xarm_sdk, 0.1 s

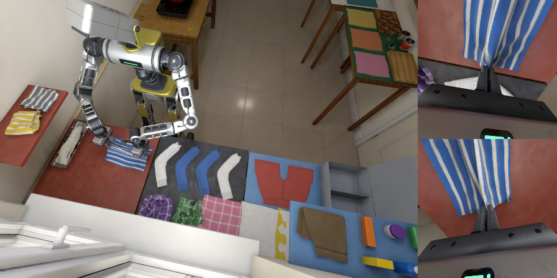R 434 -137 847, 15 -1 -99, 99 -3 15, 3. L 440 94 848, 15 0 -99, -99 3 -15, 3. Base. Camera 780 551 1980, -43 -9 -90, -24 97 2
right.set_servo_cartesian([434.1, -136.7, 847.2, 171.3, 0.3, 88.2])
right.set_gripper_position(20)
left.set_servo_cartesian([440.5, 93.6, 848.3, -171.4, 0.2, -91.7])
left.set_gripper_position(23)
base.move(0.0, 0.0, 0.0)

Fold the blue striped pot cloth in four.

right.set_servo_cartesian([440.9, -137.2, 868.9, 164.1, 0.4, 88.2])
right.set_gripper_position(0)
left.set_servo_cartesian([447.1, 93.0, 870.0, -163.8, 0.2, -91.7])
left.set_gripper_position(6)
